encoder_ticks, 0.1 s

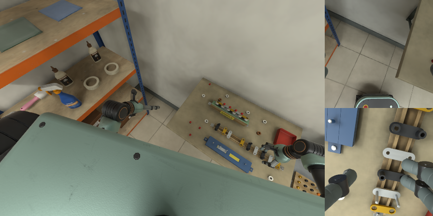R joints -12 49 85 51 -74 0, 353 -522 945, 0 1 -100, 100 -6 0, 55, tips 0 -37 146, 12 36 146, -12 36 147. L joints -28 4 138 12 -72 96, 393 203 1095, 60 -17 -78, -2 -98 20, 126, tips 0 75 145, 12 -74 147, -12 -74 147. Torso joints 945. Base. Camera 112 17 1687, 44 13 -89, 29 -96 0
1908,2607,3016,2623,1203,2043,55,0,-37,146,12,36,146,-12,36,147,1727,2092,3622,2185,1226,3141,126,0,75,145,12,-74,147,-12,-74,147,945,0,0,2048

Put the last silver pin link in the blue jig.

1941,2619,2936,2649,1213,2092,56,0,-37,146,12,36,146,-12,35,147,1727,2091,3621,2185,1226,3140,126,0,75,145,12,-74,147,-12,-74,147,945,0,0,2048
